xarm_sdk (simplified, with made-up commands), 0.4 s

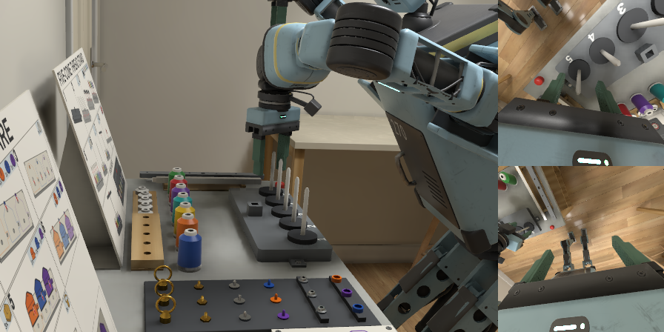R 406 -148 336, 0 0 -100, 0 -100 0, 110. L 431 126 81, 0 0 -100, 75 66 0, 58. Base. Camera 573 1288 383, -8 -96 -25, -100 7 7
right.set_servo_cartesian([405.9, -148.1, 336.0, -179.9, 0.0, -0.1])
right.set_gripper_position(850)
left.set_servo_cartesian([431.1, 126.5, 80.9, -179.8, -0.2, 131.6])
left.set_gripper_position(450)
base.move(0.0, 0.0, 0.0)

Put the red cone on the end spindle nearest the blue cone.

right.set_servo_cartesian([406.0, -148.1, 336.0, -179.9, 0.0, -0.1])
left.set_servo_cartesian([486.6, 134.6, 134.4, -179.8, -0.1, 131.2])
left.set_gripper_position(373)
base.move(0.0, -0.2, 0.0)
